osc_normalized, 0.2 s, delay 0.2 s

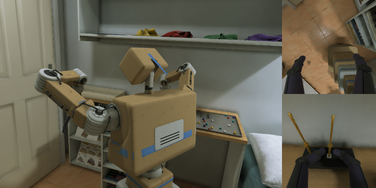R 481 -663 73, 41 -72 -56, -87 -50 1, 20, tips 0 -18 146, 0 18 146. L 409 217 32, 0 0 -100, 0 -100 0, 126, tips 0 75 146, 0 -74 147. Base. Camera -607 621 521, 73 -64 -25, -65 -76 5

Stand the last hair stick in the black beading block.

[-0.055, 0.094, 0.128, 0.000, 0.000, 0.000, 0.69, 0.000, 0.000, 0.000, 0.000, 0.000, 0.000, 0.000, 0.000, 0.000, 0.000, 0.000, 0.000, -1.00, 0.000, 0.000, 0.000, 0.000, 0.000, 0.000, 0.000, 0.000, 0.000]
